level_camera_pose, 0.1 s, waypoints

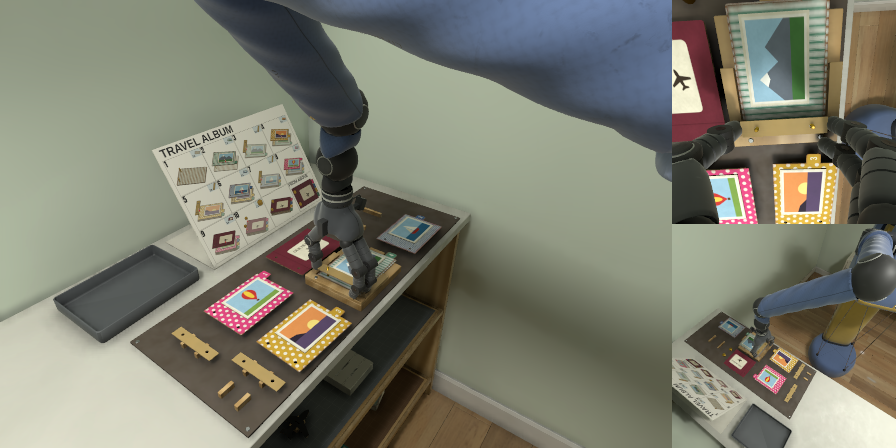R 3 586 732, 1 100 -1, 73 -1 -69, 103, tips 0 -65 176, 15 64 178, -15 58 178. Base. Camera 633, 0 53 85, 100 0 0
R501646433501600499573499431103t500500500i500500500m500500500 B500500500

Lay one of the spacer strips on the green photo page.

R501647433501600499572498431101t500502500i500499500m500499500
